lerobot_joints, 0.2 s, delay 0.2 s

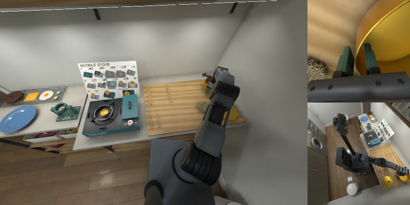R joints 24 67 48 -1 63 -72, 631 -261 52, 2 -2 -100, 74 -67 3, 24. Torso joints 478. Base. Camera 12 171 715, 57 4 -82, 7 -100 0
{"j1.pos": 24.4, "j2.pos": 67.3, "j3.pos": 47.7, "j4.pos": -0.6, "j5.pos": 63.4, "j6.pos": -71.7, "grip.pos": 25, "t1.pos": 478.2, "forward.pos": 0.0, "left.pos": 0.0, "turn_left.pos": 0.0}

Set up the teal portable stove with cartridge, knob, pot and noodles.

{"j1.pos": 24.4, "j2.pos": 67.2, "j3.pos": 47.9, "j4.pos": -0.6, "j5.pos": 63.2, "j6.pos": -71.7, "grip.pos": 0, "t1.pos": 478.2, "forward.pos": 0.0, "left.pos": 0.0, "turn_left.pos": 0.0}
